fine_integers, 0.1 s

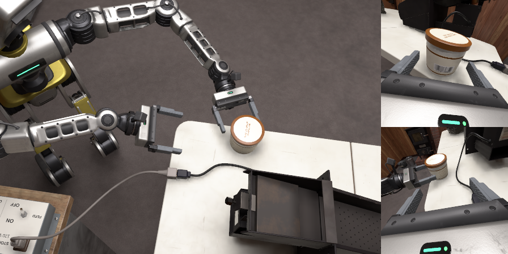R 560 254 126, 58 74 -34, 79 -62 0, 110. L 623 458 48, 94 -33 -11, -33 -94 0, 110. Camera 938 -17 1041, -36 30 -88, 60 80 3
55951,25415,12574,-20033,-9774,-14037,11000,62340,45790,4833,21537,-3613,19322,11000

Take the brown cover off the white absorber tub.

55966,25424,12522,-20032,-9771,-14029,11000,65265,44772,4532,21523,-3645,19327,11000
